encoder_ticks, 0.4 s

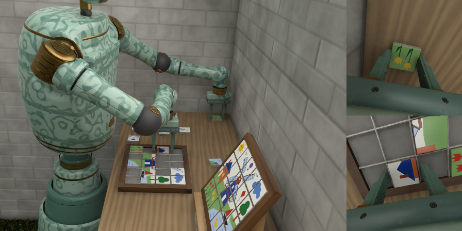R joints 66 -1 -94 91 96 -115 -149, 339 59 812, 2 -11 -99, -98 -19 0, 60. L joints 49 42 -35 57 85 -103 -44, 530 465 798, 0 0 -100, -97 -24 0, 47. Torso joints 330. Base. Camera 547 -1178 1504, -13 91 -40, 99 16 5
2797,2036,979,3084,3142,737,353,60,2608,2531,1649,2700,3020,871,1544,47,330,0,0,2048

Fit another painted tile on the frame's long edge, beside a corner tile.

2801,2041,991,3100,3161,713,369,60,2609,2553,1652,2755,3057,820,1584,42,331,0,0,2048
